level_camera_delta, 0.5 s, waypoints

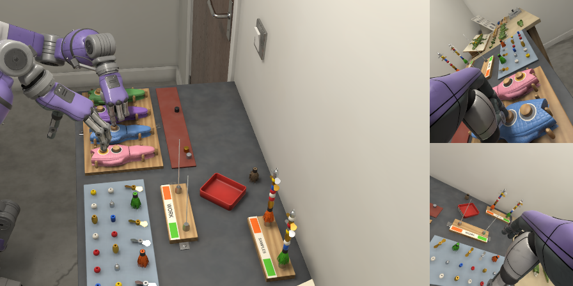R -247 786 928, 0 100 0, 100 0 -7, 96, tips 15 -12 123, 21 106 124, 4 106 125, -13 107 122. L -232 1022 1276, 7 99 -14, -44 16 88, 0, tips 21 -44 80, 17 -47 124, 6 -43 75, -10 -40 66. Base. Camera 1088, 4 65 76, 100 -6 0

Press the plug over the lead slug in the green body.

R502500500 L484488583502500501500t500500500i500498500m500500501r500500500 B500500500
